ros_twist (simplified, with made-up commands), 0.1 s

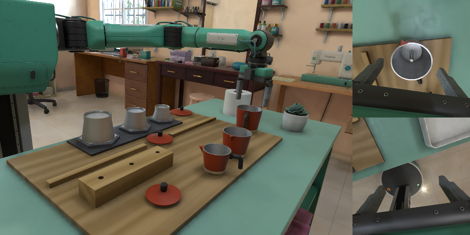R 380 -196 267, 1 0 -100, 0 -100 0, 110. L 624 675 132, 0 -1 -100, 99 -12 0, 110. Base. Camera 1099 -144 337, -69 65 -31, 67 74 6

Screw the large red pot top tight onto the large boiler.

right_twist: {linear: {x: 0.000, y: 0.000, z: 0.000}, angular: {x: 0.00, y: 0.00, z: 0.00}}
right_gripper: {position: 0.110}
left_twist: {linear: {x: 0.002, y: -0.005, z: -0.038}, angular: {x: 0.00, y: 0.00, z: 0.00}}
left_gripper: {position: 0.110}
cmd_vel: {linear: {x: 0.000, y: 0.000}, angular: {z: 0.00}}
